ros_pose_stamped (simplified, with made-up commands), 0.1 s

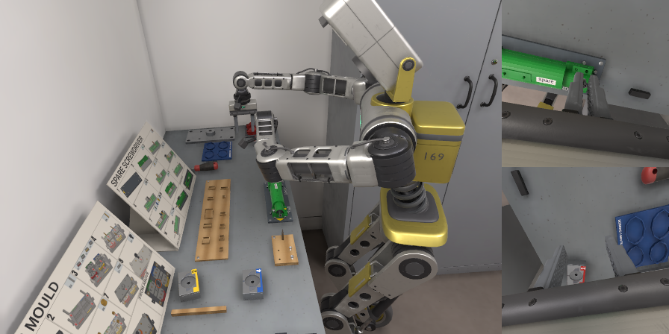R 559 -333 152, 0 0 -100, 96 30 0, 54. L 419 -132 80, -1 1 -100, 30 -95 -1, 8. Base. Camera 148 900 758, 26 -81 -52, -96 -27 -7
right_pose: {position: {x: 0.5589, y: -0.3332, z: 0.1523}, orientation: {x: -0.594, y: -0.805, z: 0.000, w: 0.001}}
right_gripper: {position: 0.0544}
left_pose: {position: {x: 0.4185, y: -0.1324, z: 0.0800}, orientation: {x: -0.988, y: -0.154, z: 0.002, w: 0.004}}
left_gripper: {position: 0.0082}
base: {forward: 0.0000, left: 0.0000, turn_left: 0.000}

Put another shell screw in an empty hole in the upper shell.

right_pose: {position: {x: 0.5589, y: -0.3330, z: 0.1523}, orientation: {x: -0.594, y: -0.805, z: 0.000, w: 0.002}}
left_pose: {position: {x: 0.4210, y: -0.1355, z: 0.0580}, orientation: {x: -0.988, y: -0.153, z: 0.001, w: 0.001}}
left_gripper: {position: 0.0066}
